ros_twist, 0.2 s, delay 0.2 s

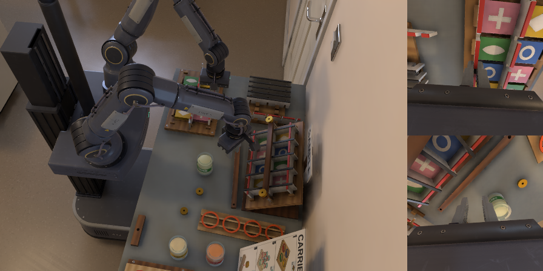R 522 -150 131, 0 0 -100, -64 -76 0, 26. L 433 146 70, 0 0 -100, -100 6 0, 5. Base. Camera 482 -830 1245, -5 55 -83, 99 11 1

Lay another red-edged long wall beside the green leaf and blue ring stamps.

right_twist: {linear: {x: 0.000, y: 0.000, z: 0.000}, angular: {x: 0.00, y: 0.00, z: 0.00}}
right_gripper: {position: 0.026}
left_twist: {linear: {x: -0.008, y: 0.001, z: -0.011}, angular: {x: 0.00, y: 0.00, z: 0.00}}
left_gripper: {position: 0.000}
cmd_vel: {linear: {x: 0.000, y: 0.000}, angular: {z: 0.00}}
